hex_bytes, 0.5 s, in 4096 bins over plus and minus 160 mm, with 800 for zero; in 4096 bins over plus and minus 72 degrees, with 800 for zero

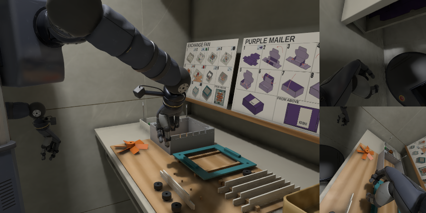R 9 277 743, 2 100 -6, -23 6 97, 30, tips 15 24 124, 24 69 125, 6 70 125, -10 40 66, -22 39 60. L -518 452 1039, -25 91 -32, -48 -40 -78, 10, tips 15 -29 125, 15 -64 125, 6 -44 74, -10 -40 66, -22 -39 60. Base. Camera 1189, -1 22 98, 100 3 0

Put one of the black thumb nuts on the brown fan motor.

9891B78F980F80B853ADA800800800800800800800800800800800800800800800800800800800800800E52800800800800800800800800800800800800800800800800800800
